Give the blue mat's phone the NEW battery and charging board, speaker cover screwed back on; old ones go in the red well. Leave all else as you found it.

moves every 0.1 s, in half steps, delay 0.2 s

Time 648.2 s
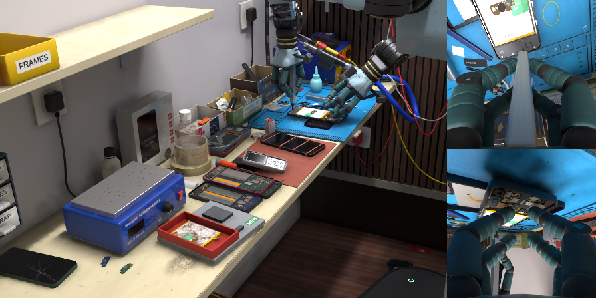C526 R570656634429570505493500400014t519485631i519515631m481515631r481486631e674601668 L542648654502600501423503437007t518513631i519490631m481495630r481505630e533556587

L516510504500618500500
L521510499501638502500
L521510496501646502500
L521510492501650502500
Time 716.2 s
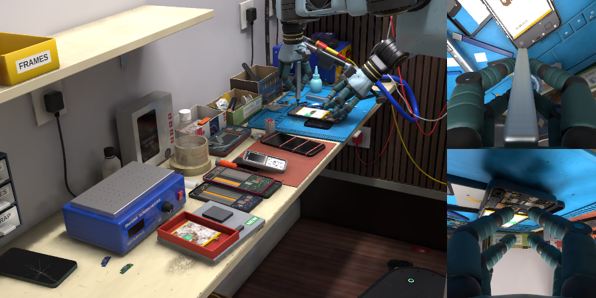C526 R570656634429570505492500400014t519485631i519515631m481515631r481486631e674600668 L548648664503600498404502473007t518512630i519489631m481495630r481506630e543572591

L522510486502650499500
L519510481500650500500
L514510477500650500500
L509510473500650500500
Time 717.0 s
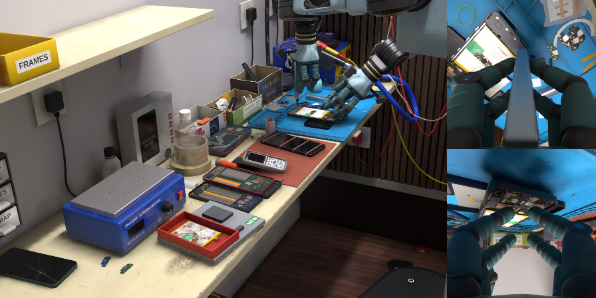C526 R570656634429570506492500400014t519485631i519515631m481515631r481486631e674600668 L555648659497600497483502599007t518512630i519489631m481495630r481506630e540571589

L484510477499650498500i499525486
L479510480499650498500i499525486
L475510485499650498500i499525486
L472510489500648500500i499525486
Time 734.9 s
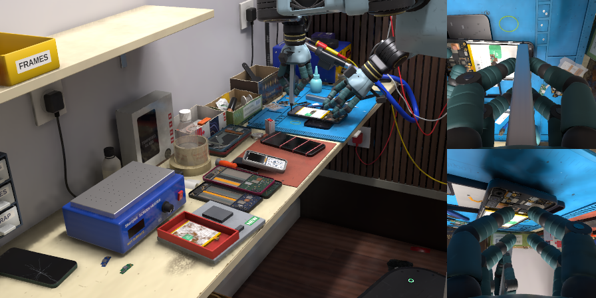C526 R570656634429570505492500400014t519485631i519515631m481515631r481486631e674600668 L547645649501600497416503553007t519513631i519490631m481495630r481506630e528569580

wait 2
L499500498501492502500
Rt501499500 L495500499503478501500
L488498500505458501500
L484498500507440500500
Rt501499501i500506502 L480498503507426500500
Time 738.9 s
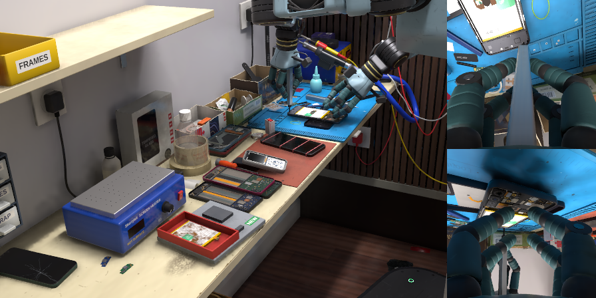C526 R570656634429570506492500400014t519485631i519515631m481515631r481486631e674600668 L539647652496600509423502437008t518514631i519490631m481495630r481507631e524570576

L505512492494500494500
L503510493495500496500i500505498
Lt500496499m500502499r500497499
hold
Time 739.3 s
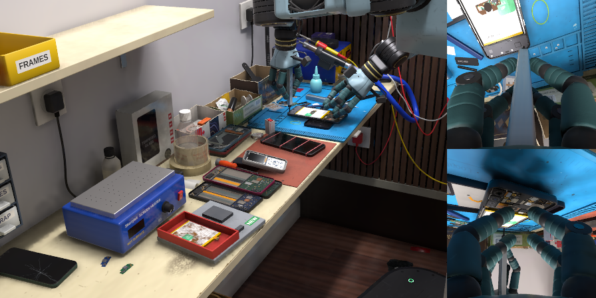C526 R570656634429570506492500400014t519485631i519515631m481515631r481486631e674600668 L539648651499600505423502436009t519514632i519489631m481494630r481507631e525570577

hold
Lt500492497i500511496m500507497r500492496
Lt500487494i500518491m500515492r500484491
Lt500482491i500525486m500521487r500478487
Lt500483492m500521488
Rt501499501
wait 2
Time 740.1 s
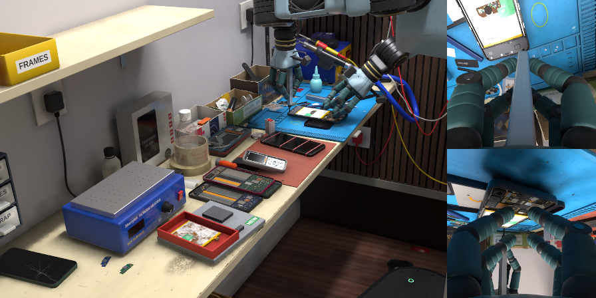C526 R570656634429570506492500400014t519485631i519515631m481515631r481486631e674600668 L539648651500600504423502436007t518513631i519490631m481495630r481506630e526570577

L504510500500524500500
Rt501498500 L508510502500552500500
L514510503500590500500
L517508501500618500500
L519508500500636500500
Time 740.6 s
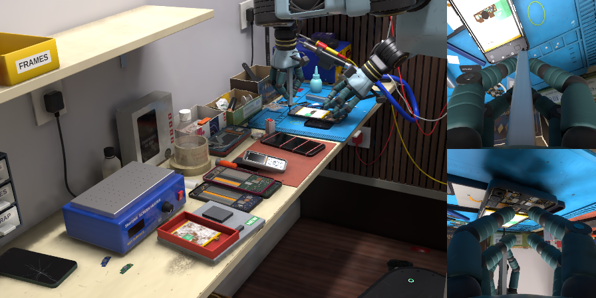C526 R570656634429570506492500400014t519485631i519515631m481515631r481486631e674600668 L540648651500600503413502450007t518513631i519490631m481495630r481506630e526571577

L520508497500646500500
L519510493500648500500
Rt501499501i500506502 L518510487500650500500
L516510483500648500500
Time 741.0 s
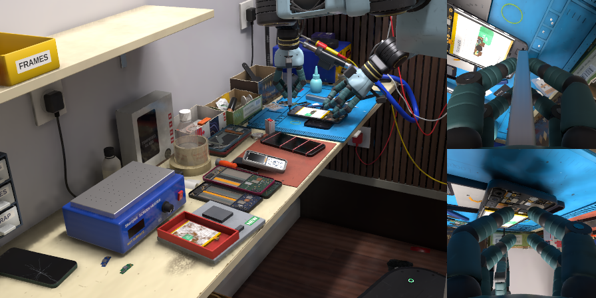C526 R570656634429570505492500400014t519485631i519515631m481515631r481486631e674600668 L543648651503600502403502523007t518513631i519490631m481495630r481506630e527571578

L513510483500650500500
L507510481500648500500
L504510479499650498500
L498508478499650498500
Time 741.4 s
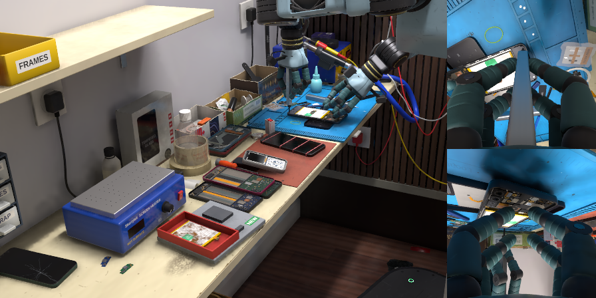C526 R570656634429570505492500400014t519485631i519515631m481515631r481486631e674600668 L546648649502600499453502588007t518513631i519490631m481495630r481506630e527570579

L494508478499650498500
L490508480499648498500
L489510481500648500500
L483508484500648500500
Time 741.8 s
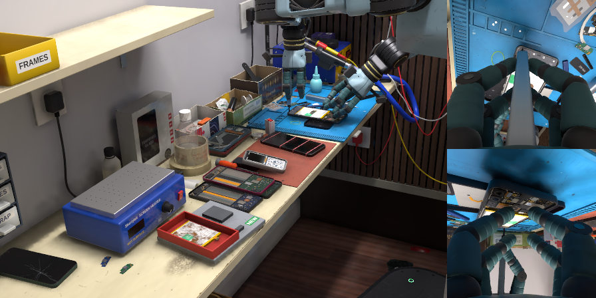C526 R570656634429570506492500400014t519485631i519515631m481515631r481486631e674600668 L546648645501600497535503594007t518513631i519489631m481495630r481506630e526570578

L481508488499650498500
L477508493499650498500
L477508497499650498500e495490496
L477508500500648500500
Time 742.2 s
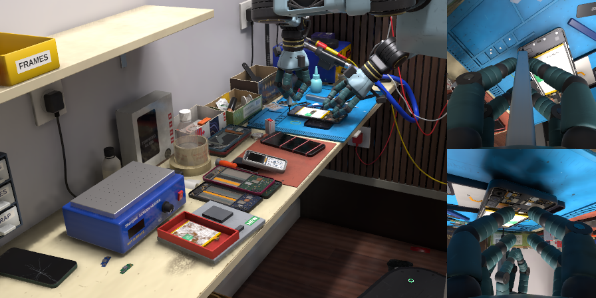C526 R570656634429570506492500400014t519485631i519515631m481515631r481486631e674600668 L543648643498600497593503536007t518513631i519490631m481495630r481506630e525568576

L480508505498648501500
Ri500505502 L482508509498648501500
L484508512498650501500
L488510514498650501500
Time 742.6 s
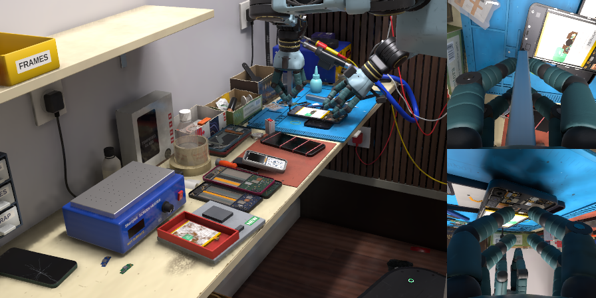C526 R570656634429570506492500400014t519485631i519515631m481515631r481486631e674600668 L539648644497600499589503454007t518513631i519490631m481495630r481506630e524567575

L490510515498646501500
L494510513498626501500
L499508510498598501500
L500502504498562501500
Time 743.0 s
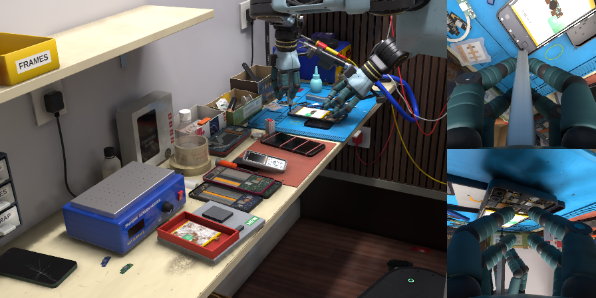C526 R570656634429570506492500400014t519485631i519515631m481515631r481486631e674600668 L537648647497600502526503403007t518512631i519489631m481495630r481506630e524566576

L500494500498528501500
L499492494500488500500
L501490490500452500500
L502490485500410500500i499526486
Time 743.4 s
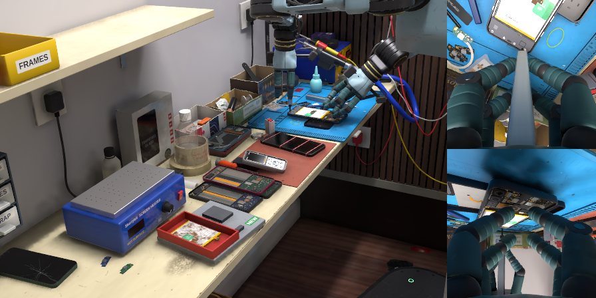C526 R570656634429570505492500400014t519485631i519515631m481515631r481486631e674600668 L537648649497600503493503400007t518512631i519489631m481495630r481506630e524566576

L506494482500378500500
L507496481500358500500
L510498482500350500500
L512500486500348500500e501498502
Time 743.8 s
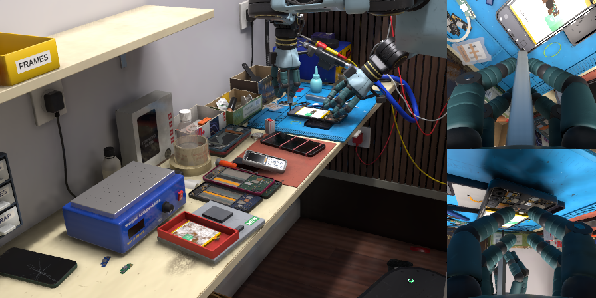C526 R570656634429570505492500400014t519485631i519515631m481515631r481486631e674600668 L538646646496600501542503410007t518512631i519489631m481495630r481506630e523566575

L517500490500348500500i499526486
L519500493500348500500i499526486
Rt501498501 L521500499500348500500i499526486
L520500502502346499500i499526485
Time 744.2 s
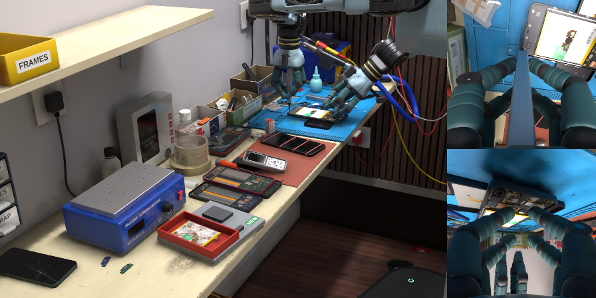C526 R570656634429570505492500400014t519485631i519515631m481515631r481486631e674600668 L540646643497600498596503474007t518512631i519489631m481495630r481506630e523566575

Ri500504502 L520500506502346499500i499526485
L518500510500346500500i499526485
L516500514500348500500i499526485
L512500516500348500500i498526485
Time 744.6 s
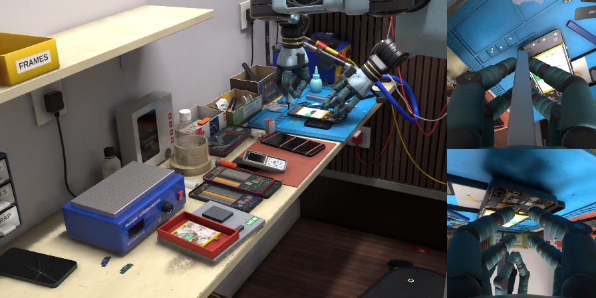C526 R570656634429570506492500400014t519485631i519515631m481515631r481486631e674600668 L543646644500600497582502558007t518512631i519489631m481495630r481506630e524567576

L506500517500348500500i498526485
L501502518500346500500i498526485
L497500518500346500500t501485493i498526485
L493500519501346502500i498526485e505498504
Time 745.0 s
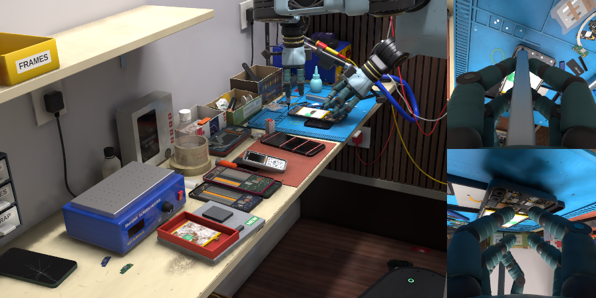C526 R570656634429570505492500400014t519485631i519515631m481515631r481486631e674600668 L546646646502600497508503600007t518512631i519489631m481495630r481506630e526568578

L490500518501346502500i498526485e504498502
L485500514503346501500i498526485e500496504
Ri500504501 L483500510502348499500i498526485
L480500505502348499500i498526485
